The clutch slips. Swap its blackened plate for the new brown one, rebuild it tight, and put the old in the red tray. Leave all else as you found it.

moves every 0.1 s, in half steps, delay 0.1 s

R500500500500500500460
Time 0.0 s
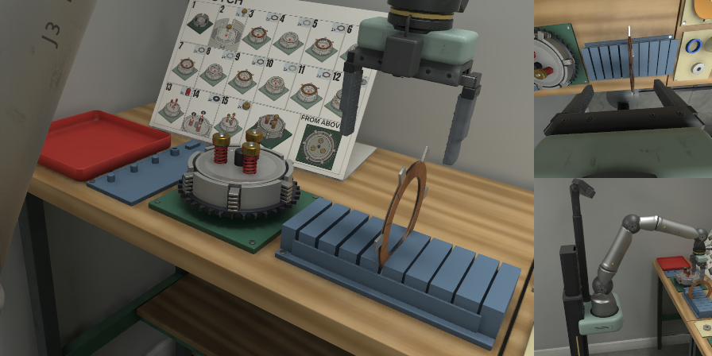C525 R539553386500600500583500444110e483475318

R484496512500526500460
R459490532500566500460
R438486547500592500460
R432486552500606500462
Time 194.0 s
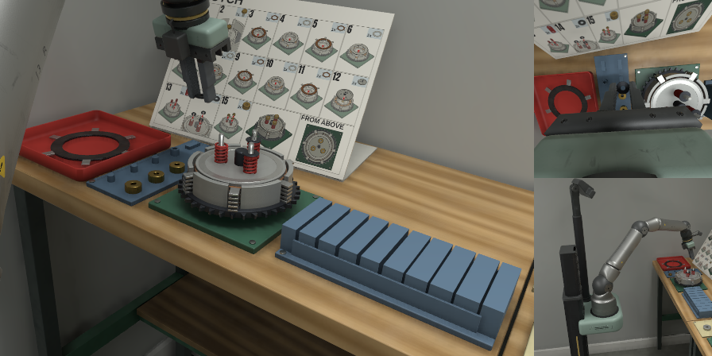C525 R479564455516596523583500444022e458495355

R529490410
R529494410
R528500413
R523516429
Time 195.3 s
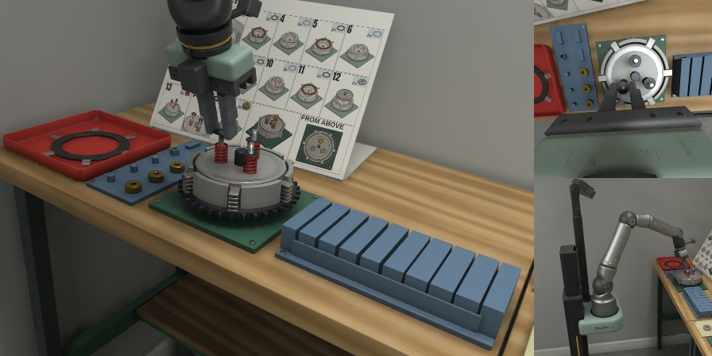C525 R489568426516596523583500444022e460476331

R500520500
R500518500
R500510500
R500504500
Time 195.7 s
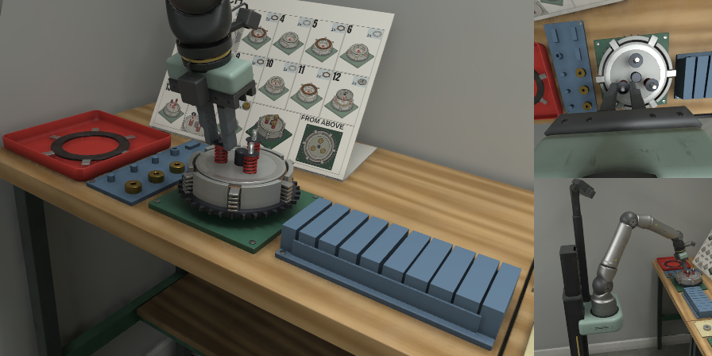C525 R489572426516596523583500444022e461477333

hold
hold
R500500500500500500510
hold
hold
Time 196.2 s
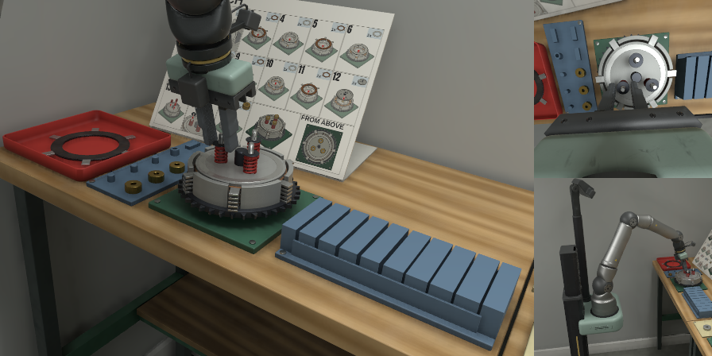C525 R489572426516596523583500444032e461477333

hold
R500490500
R500468500
R489456513496496501500
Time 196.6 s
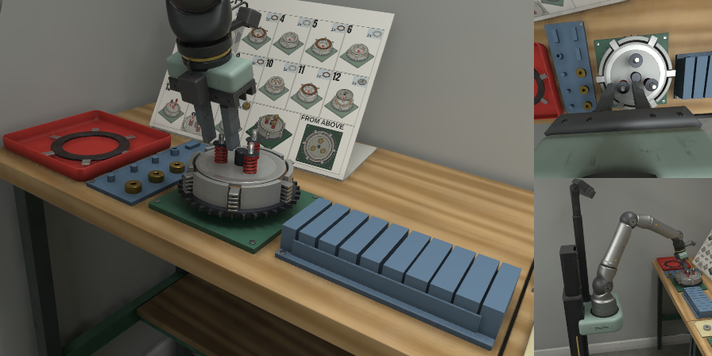C525 R489570426516596523583500444032e461477333

R471460536488488504500
R454480556485484506500
R445504567486484505500
R442528567487484507500
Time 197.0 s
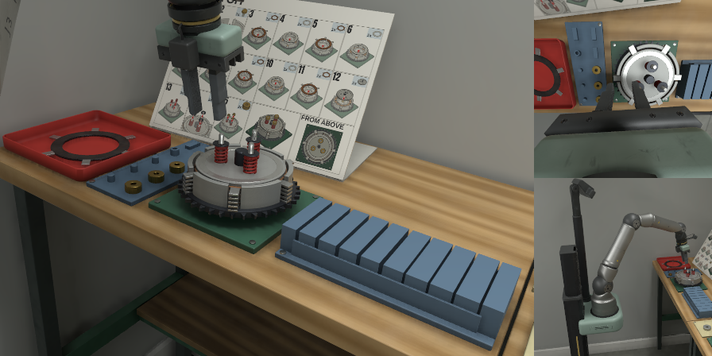C525 R481563435511598516587498451032e461480338

R447550560486484508500
R460566547486484508500
R474578532487484507500
R486578515490486507500
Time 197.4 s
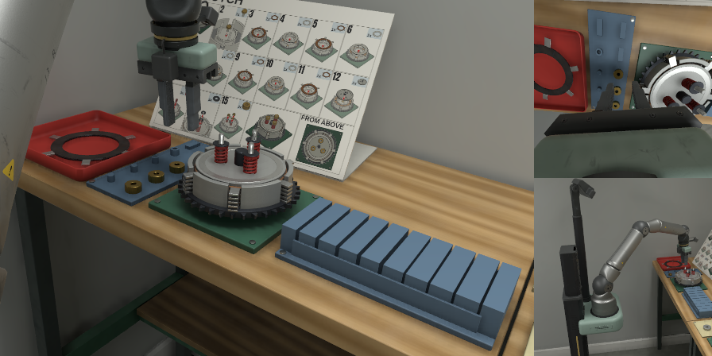C525 R471575447504600505593498463032e460494355

R494570505492490506500
R497548500494492505500
R499522498e496510508
hold
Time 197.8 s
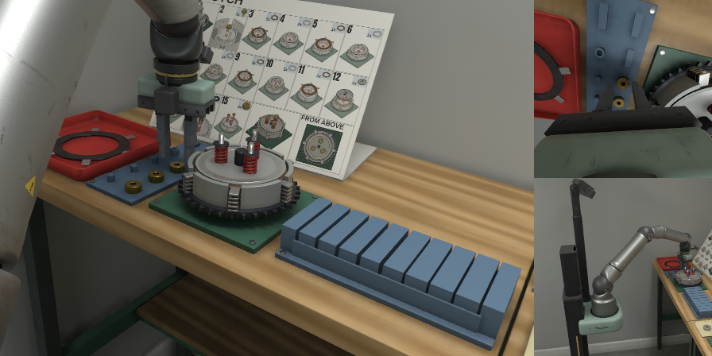C525 R469588449500600500595500470032e462503362

hold
hold
hold
R501516502
R501530502
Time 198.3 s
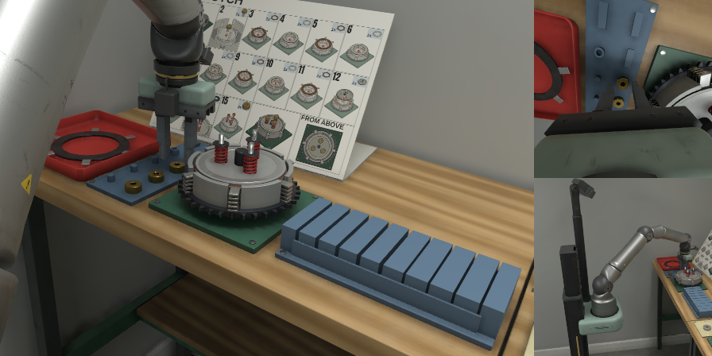C525 R469588448500600500595500470032e461503362

R501524502
hold
R500500500
hold
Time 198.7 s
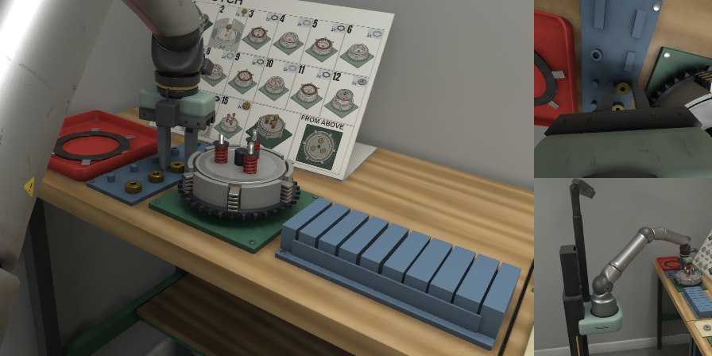C525 R470593449500600500595500470032e461505364

R500500500500500500468
hold
hold
hold
R500494500500494500500
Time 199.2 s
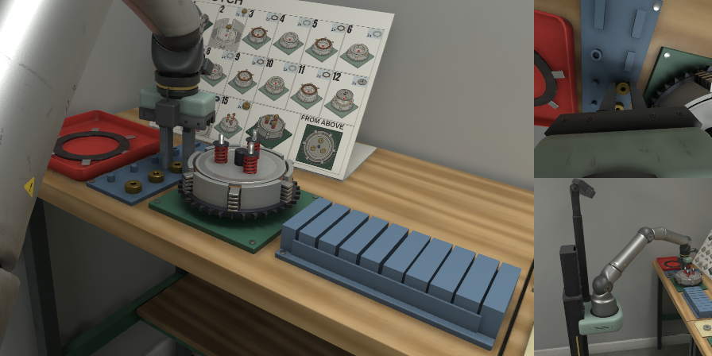C525 R470593449500600500595500470024e461505364

R500470500500460500500
R500444500500422500500
R503432498500400500500
R506430495500392500500
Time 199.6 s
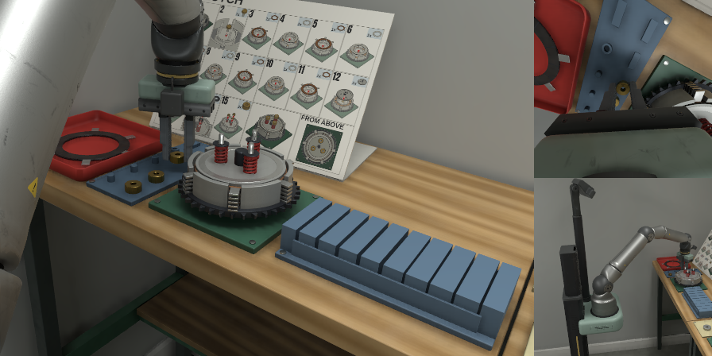C525 R470586449500600500600500501024e463503362

R514436492500390500500
R522442489500388500500
R530452483500388500500
R536460479500388500500
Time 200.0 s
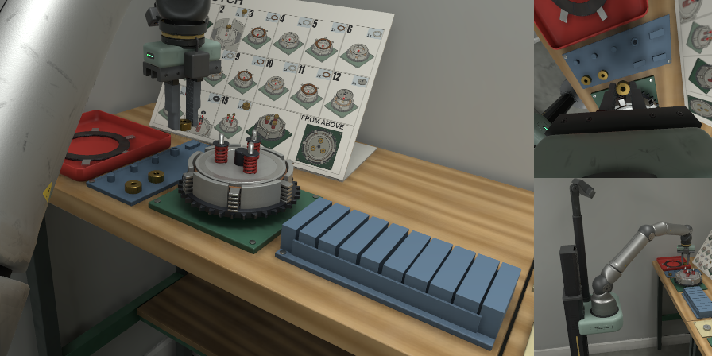C525 R473572447500600500565500576024e470499358

R547468473500390500500
R555474470500390500500
R560482466500388500500
R563488467500388500500
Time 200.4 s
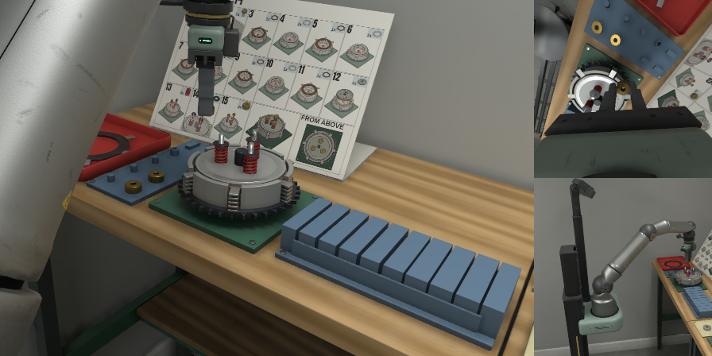C525 R483564441500600500485500599024e479495351

R563492467500388500500
R556500469500390500500
R542512477499402498500
R528516484499420498500
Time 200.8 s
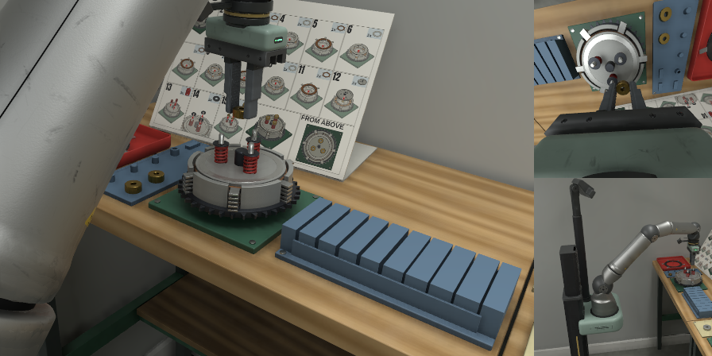C525 R496563434500600500415500553024e489493344

R514512492498452501500
R505504496
R500500500500498500500
hold
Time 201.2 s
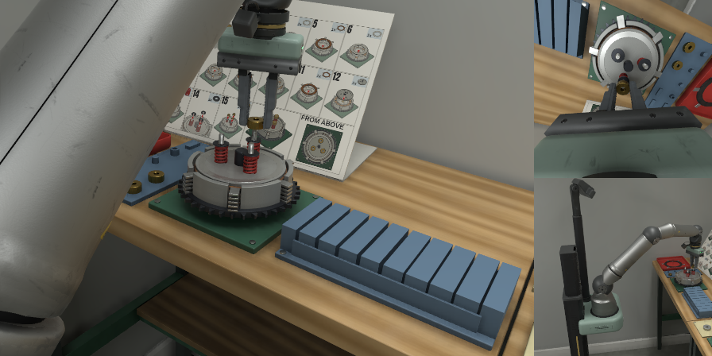C525 R500565432500600500401500517024e493494343

hold
R498504501
R498508501
R500518500
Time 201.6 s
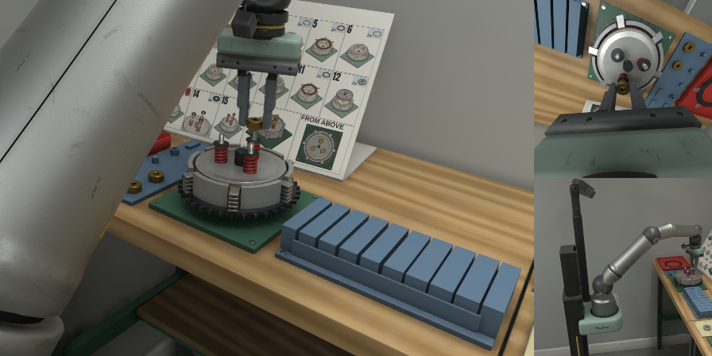C525 R500566432500600500401500517024e493494343

R499522498500508500500
R500514500500548500500
R500504500500590500500
R500502500500610500500
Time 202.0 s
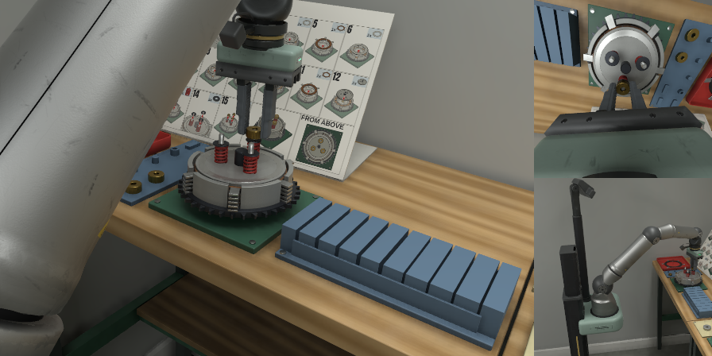C525 R500569432500600500409500542024e493494343

R500502500500614500500
R500502500500612500500
R500502500500612500500
R500502500500612500500
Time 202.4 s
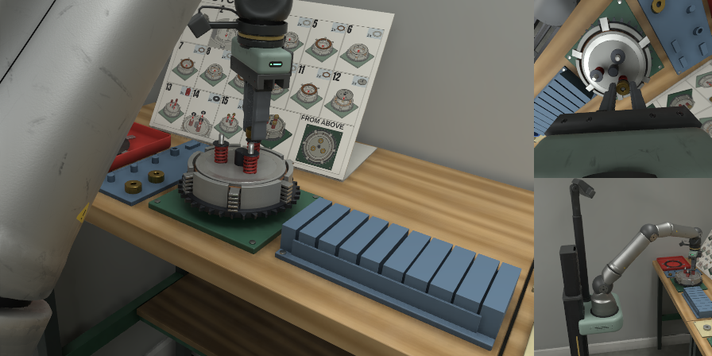C525 R500569432500600500473500596024e487492344

R500502500500612500500
R500502500499614498500
R500502500499614498500
R502502499500612500500
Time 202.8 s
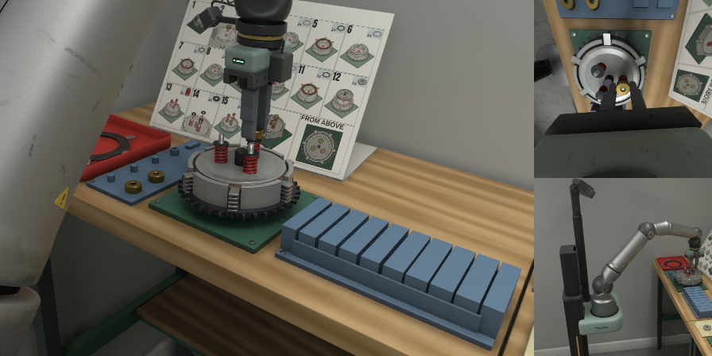C525 R500569432500600500557500582024e482491345

R502502499500612500500
R500502500500612500500
R499502498500612500500
R499502498500614500500
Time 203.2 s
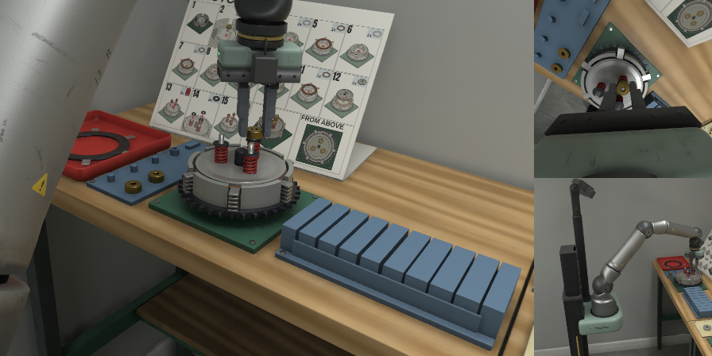C525 R500569432500600500600500510024e477490347

R499502498498614501500
R499502498498612501500
R499502498500612500500
R499502498500612500500
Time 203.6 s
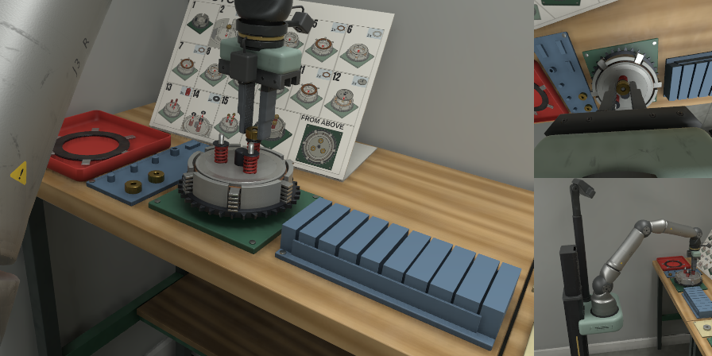C525 R500569432500600500571500430024e472490348

R499502498500612500500
R499502498500612500500
R499502498500612500500
R499502498500612500500
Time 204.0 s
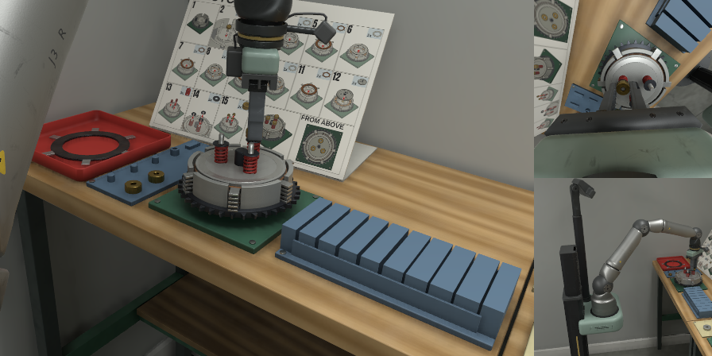C525 R500569432500600500492500400024e466490350

R499502498500614500500
R500502500500614500500
R500502500500612500500
R500502500500612500500
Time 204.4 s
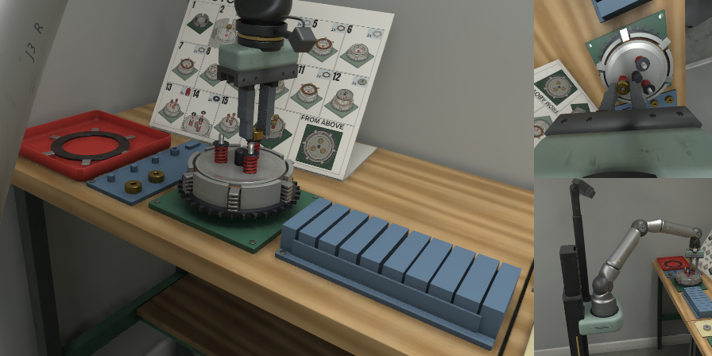C525 R500569432500600500418500442024e461492352

R500502500500612500500
R500502500500612500500e471512514
R500502500500606500500
R500502500500566500500
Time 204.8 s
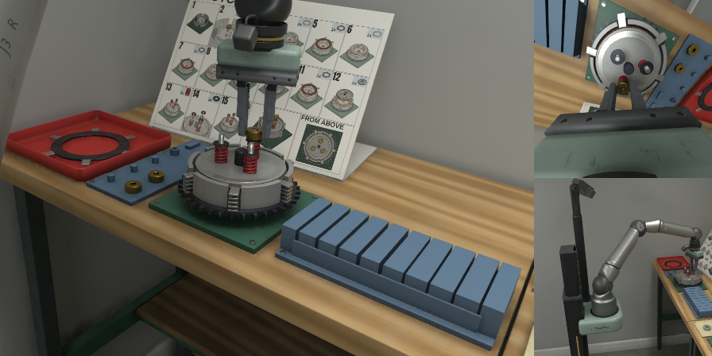C525 R500569432500600500403500524024e456494355

hold
hold
hold
R500502500500500500510
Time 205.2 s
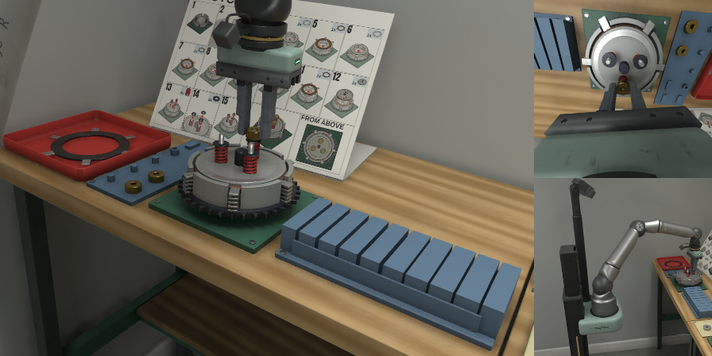C525 R500569432500600500409500542024e454495356

R500502500500500500508
hold
hold
R500500500500474500500
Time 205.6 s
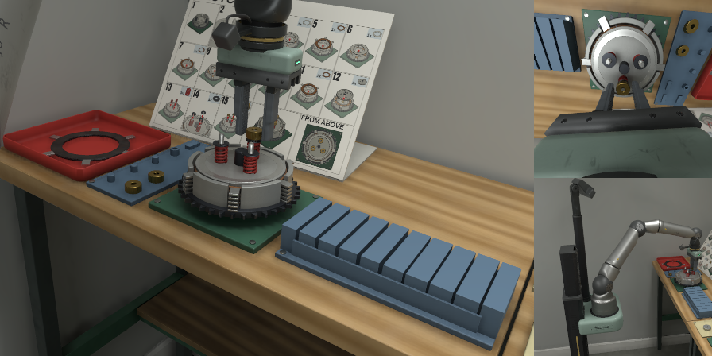C525 R500569432500600500409500542032e454495356

R500500500500428500500
R500500500500398500500
R500500500500388500500
R500498500500386500500
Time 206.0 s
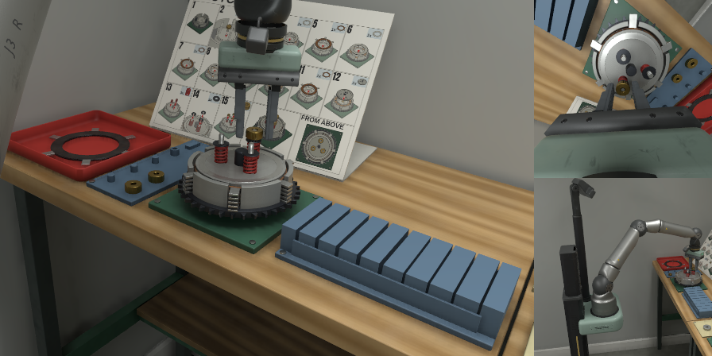C525 R500570432500600500401500485032e457493354

R500498500500388500500
R500500500500388500500
R500500500500388500500
R500500500500388500500
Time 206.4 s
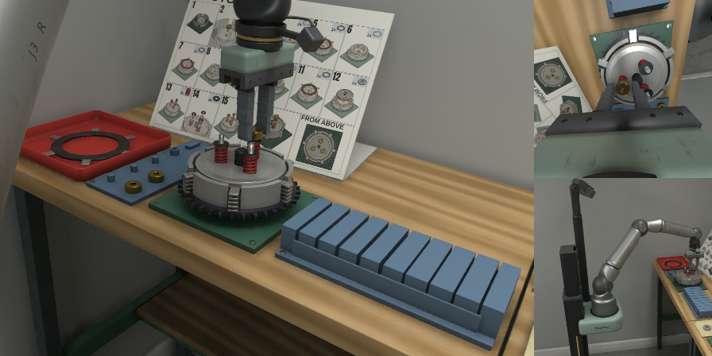C525 R500569432501600500448500415032e462491352

R500500500498386501500
R500500500498386501500
R500500500501388502500
R500498500501388502500
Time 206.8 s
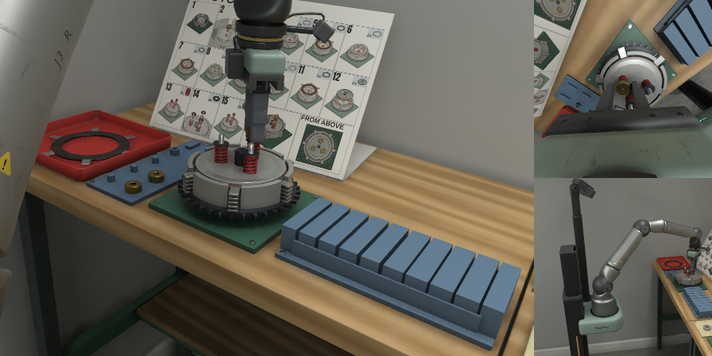C525 R500569432500600500532500405032e468490350

R502498499500388500500
R500500500500388500500
R500500500500388500500
R501502502500388500500
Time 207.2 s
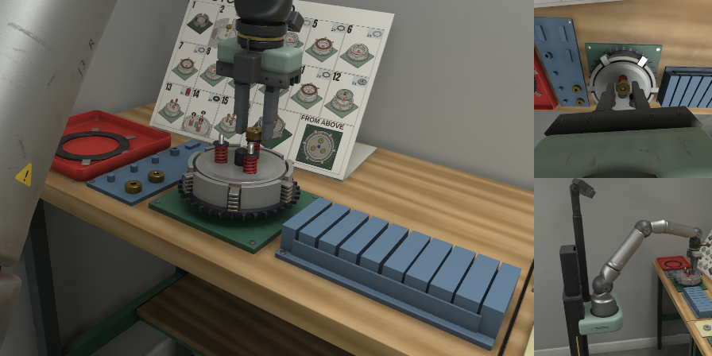C525 R500569432500600500593500463032e473490348

R500502500500386500500
R500500500500386500500
R500498500500388500500
R500500500500388500500
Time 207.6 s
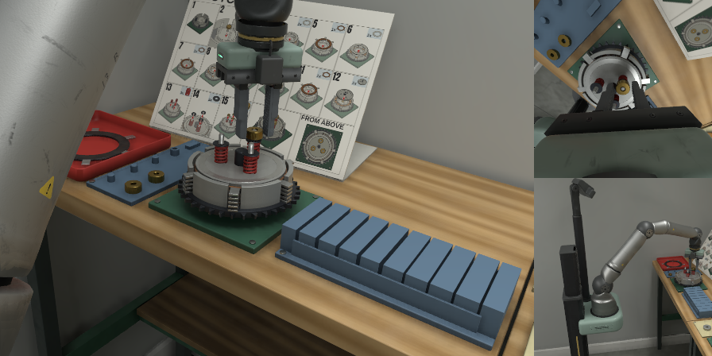C525 R500569432500600500588500548032e478490346

R500500500500388500500
R500500500500388500500
R500500500500388500500
R499500498500388500500
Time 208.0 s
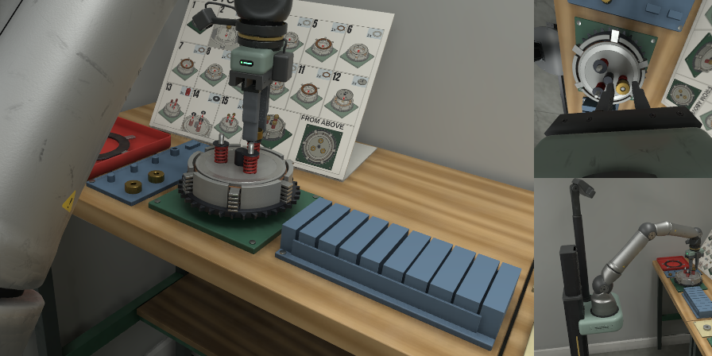C525 R500569432500600500520500598032e484491345

R500500500500388500500
R500500500500388500500
R500500500500388500500
R500500500500388500500
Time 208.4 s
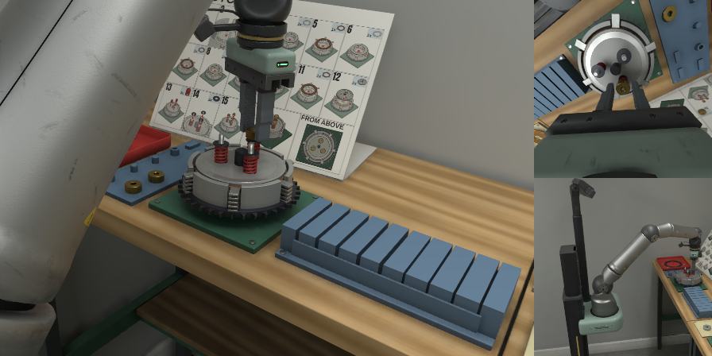C525 R500569432500600500438500578032e489492344

R500500500500386500500
R500500500500414500500
R500500500500460500500
hold
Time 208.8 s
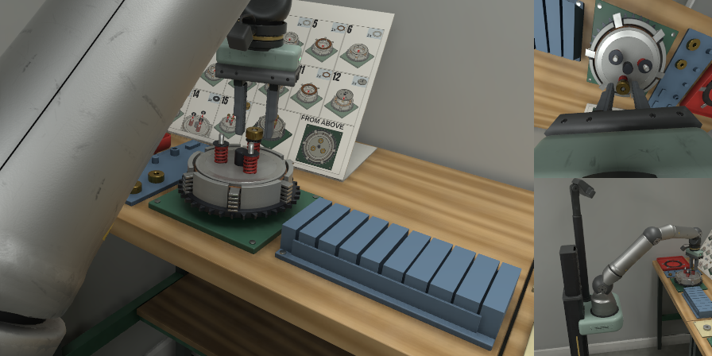C525 R500569432501600500402501518032e494494343

hold
hold
R500500500500500500468
hold
hold
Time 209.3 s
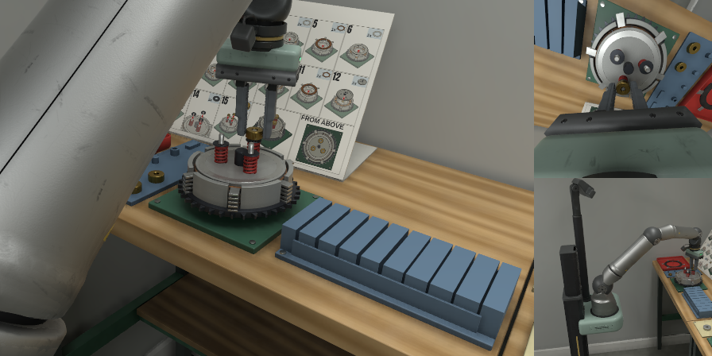C525 R500569432501600500401501517023e494494343

hold
R500500500500526500500
R500500500500572500500
R500500500500604500500
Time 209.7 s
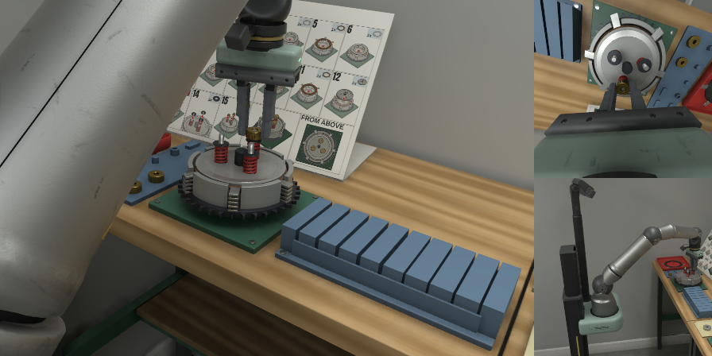C525 R500569432500600500405500532023e494494343

R500500500500612500500
R500500500500612500500
R500500500500612500500
R500500500500614500500
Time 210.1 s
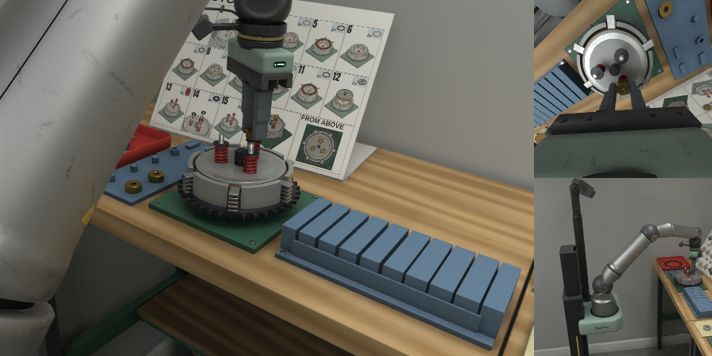C525 R500569432500600500463500593023e489492344

R500500500500612500500
R500500500500612500500
R500500500500612500500
R500500500500614500500
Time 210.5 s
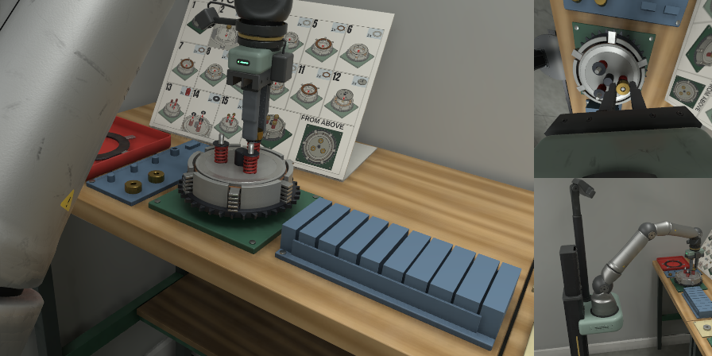C525 R500569432500600500547500588023e483491345

R500500500500614500500
R500500500500612500500
R500500500499612498500
R499500498499614498500
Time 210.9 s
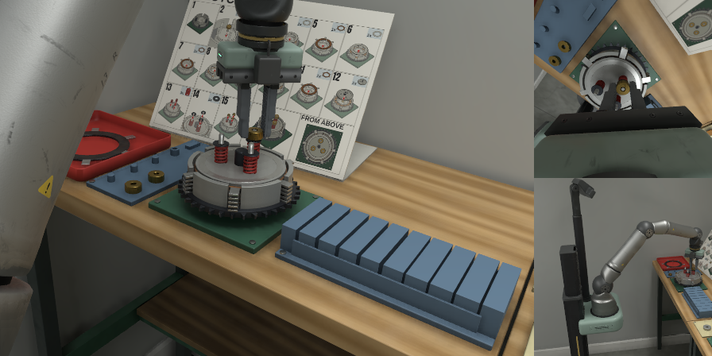C525 R500569432500600500598500520023e478490346

R499500498500612500500e469500508
R499500498500612500500
R499500498500612500500
R499500498500612500500
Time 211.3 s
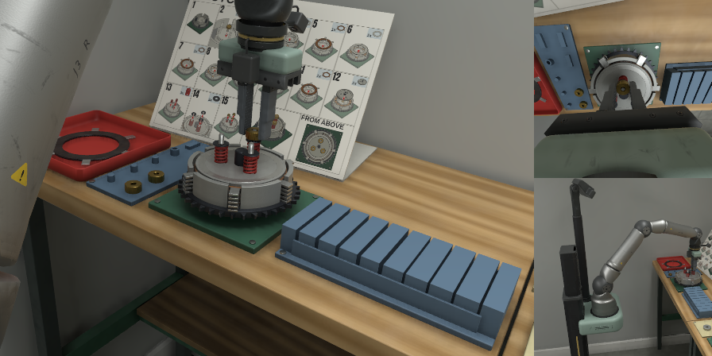C525 R500569432500600500578500438023e472490348

R499500498500612500500
R499500498500614500500
R499500498500614500500
R499500498500612500500
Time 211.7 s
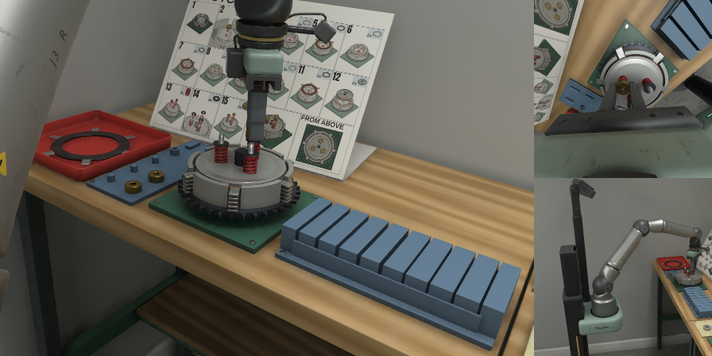C525 R500569432500600500502500400023e467490350

R499500498500612500500
R500500500500612500500
R500500500500614500500
R500500500500614500500
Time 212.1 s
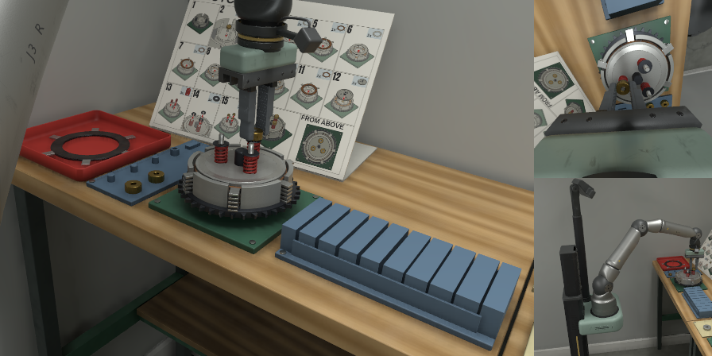C525 R500569432500600500425500434023e462492352

R500500500500612500500
R500500500500612500500
R500500500500612500500
R500500500500586500500
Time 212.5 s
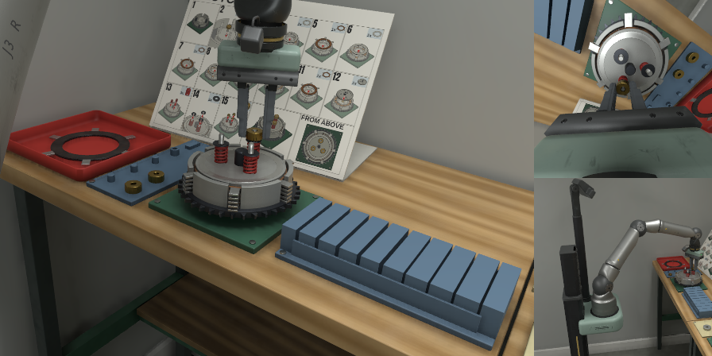C525 R500569432500600500401500515023e456494354

R500500500500540500500
R500500500500510500500
hold
hold
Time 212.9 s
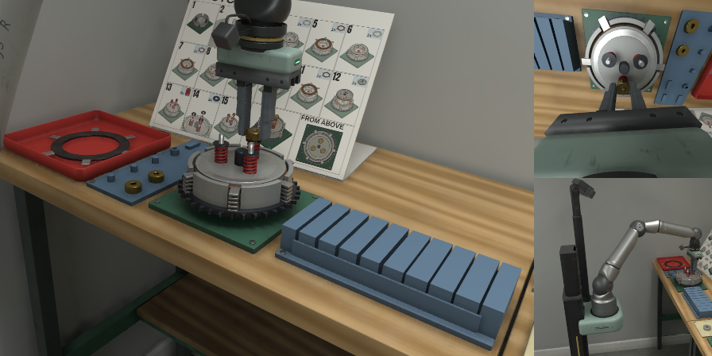C525 R500569432500600500410500543023e454495355

R500500500500500500510
R500500500500500500509
hold
hold
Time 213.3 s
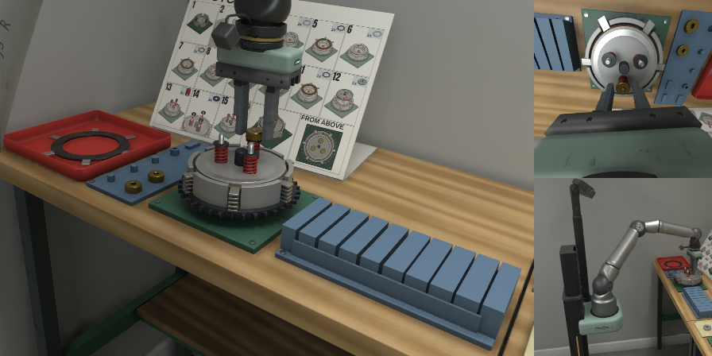C525 R500569432500600500410500543032e454495355

R500500500500474500500
R500500500500426500500
R500500500500396500500
R502498499500390500500
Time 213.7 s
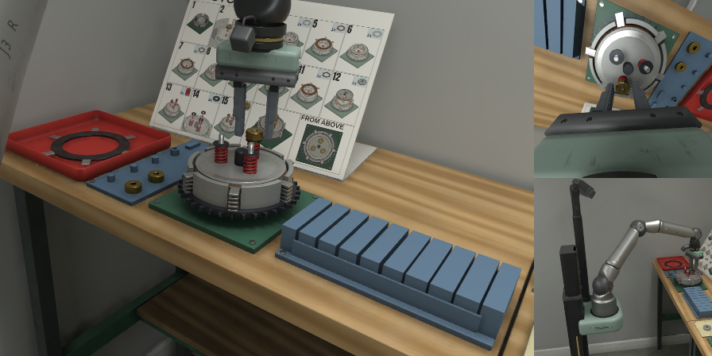C525 R500569432500600500400500506032e456494355

R500500500500388500500
R500500500500386500500
R500500500500388500500
R500500500498388501500
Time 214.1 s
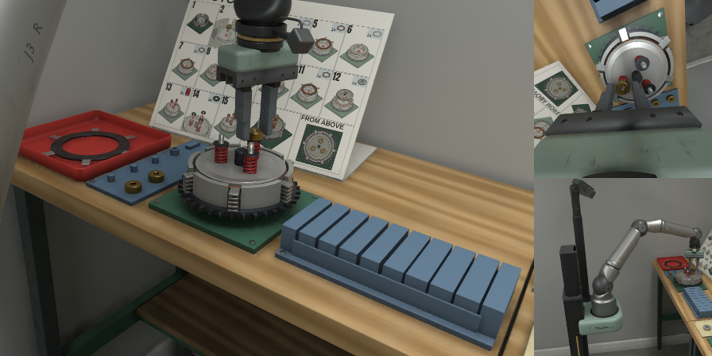C525 R500569432500600500431501428032e461492352

R500500500498388501500
R500500500500388500500
R500500500500388500500
R500500500500386500500
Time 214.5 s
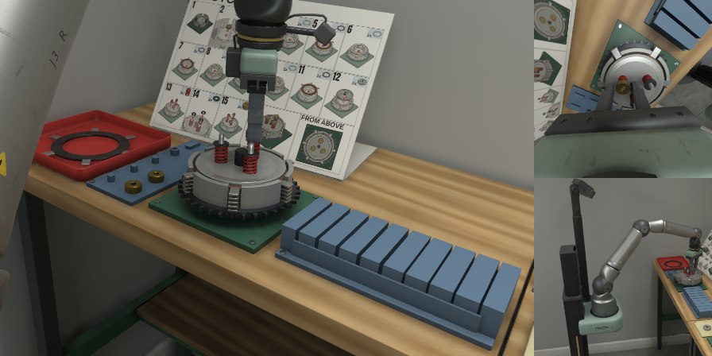C525 R500569432500600500511500401032e467491350

R500500500500388500500
R500498500500388500500
R500500500500386500500
R502500499500386500500
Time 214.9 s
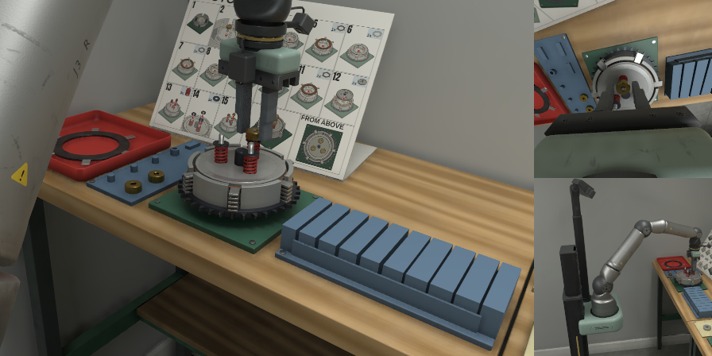C525 R500569432500600500583500444032e472490348

R500500500500388500500
R500502500500388500500e516502498
R500502500500388500500
R500500500500388500500
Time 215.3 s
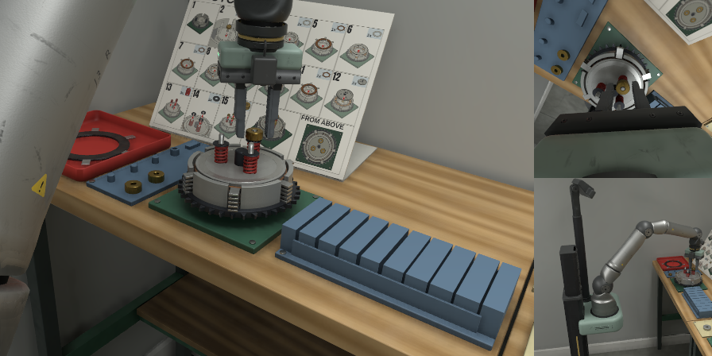C525 R500569432500600500596500528032e476490347

R502500499500388500500
R500500500500388500500
R500500500500388500500
R500500500500388500500
